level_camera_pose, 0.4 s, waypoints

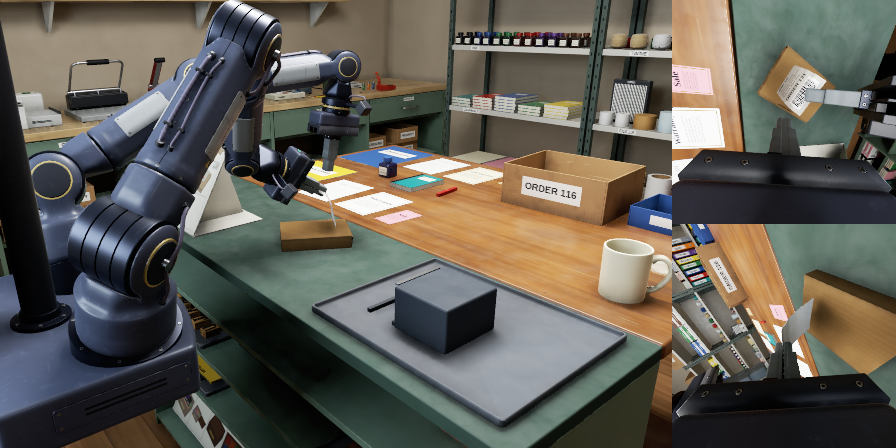R -43 356 1222, 64 50 58, -57 82 -7, 0. L -23 317 1282, -16 98 -7, -79 -17 -59, 0. Base. Camera 481, -1 34 94, 100 2 0
R489589555564550558443582493000 L494579570484598493421483441000 B500500500

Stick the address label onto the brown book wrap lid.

hold
